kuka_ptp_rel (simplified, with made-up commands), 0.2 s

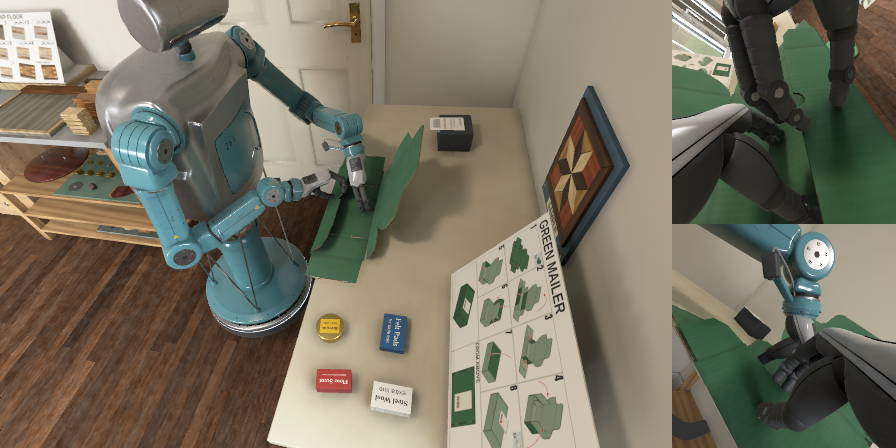R joints 1 11 -42 121 -14 -34 16, 412 34 793, 49 34 -81, 67 45 59, 28, tips 19 19 124, 21 63 125, 4 61 126. L joints 38 22 -42 103 43 -71 -27, 481 57 757, 14 7 -99, -33 94 2, 93, tips 16 6 124, 21 -103 125, 4 -101 125. Torso joints 241. Base. Camera 665 -751 1561, -22 63 -74, 97 23 -10

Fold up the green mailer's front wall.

R: PTP_REL {A1 6.98, A2 0.67, A3 -2.90, A4 1.34, A5 5.30, A6 -15.50, A7 0.85}
R: GRIP(29.1)
R: SET_thumb({thumb_x -0.1, thumb_y 4.4, thumb_z -0.3})
R: SET_index({index_x 0.0, index_y -1.1, index_z 0.0})
R: SET_middle({middle_x 0.4, middle_y -0.8, middle_z 0.0})
L: PTP_REL {A1 0.06, A2 0.03, A3 0.03, A4 0.14, A5 0.02, A6 -0.12, A7 0.08}
L: GRIP(78.0)
L: SET_index({index_x 0.2, index_y 1.3, index_z 0.7})
